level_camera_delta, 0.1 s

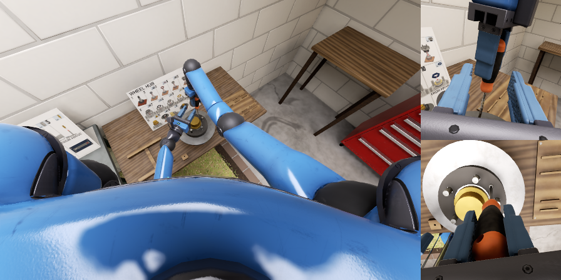R -82 654 527, -1 100 1, 76 0 65, 33. L -115 638 456, 42 0 91, 91 0 -42, 46. Base. Camera 917, 0 92 40, 100 0 0

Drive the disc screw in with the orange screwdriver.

R500492500500486500467 L500500500 B500500500
